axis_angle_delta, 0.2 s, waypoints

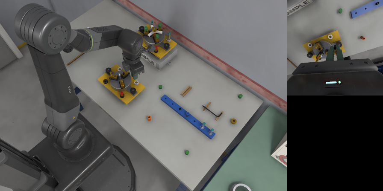R 443 6 160, 0 -1 -100, -28 -96 1, 8. Base. Camera 34 -464 1068, 35 35 -87, 69 -72 -1

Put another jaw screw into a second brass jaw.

position: -2.1 5.2 1.6; rotation: 0.04 0.09 -0.99 5.0; gripper: 0.0
base: 0.0 0.0 0.0
